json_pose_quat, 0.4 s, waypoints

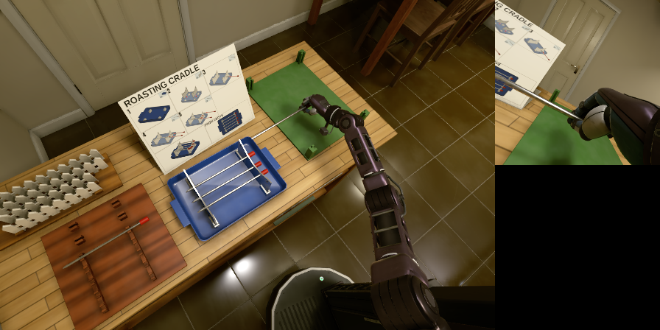R -72 -786 892, 29 -45 -85, 8 -87 49, 0, tips 13 40 101, 20 41 105, 5 38 102, -9 36 47, -18 35 43. Base. Camera 375 -308 1695, -20 -37 -91, -94 35 6
{"arm": {"position": [-0.072, -0.786, 0.892], "rotation": [0.244, 0.958, 0.077, 0.133], "gripper": 0.000, "thumb": [0.013, 0.040, 0.101], "index": [0.020, 0.041, 0.105], "middle": [0.005, 0.038, 0.102], "ring": [-0.009, 0.036, 0.047], "little": [-0.018, 0.035, 0.043]}, "base": [0.000, 0.000, 0.000]}

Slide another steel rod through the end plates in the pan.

{"arm": {"position": [-0.070, -0.787, 0.865], "rotation": [0.244, 0.958, 0.075, 0.131], "thumb": [0.017, 0.065, 0.086], "index": [0.016, 0.027, 0.097], "middle": [0.004, 0.027, 0.095], "little": [-0.018, 0.034, 0.043]}}
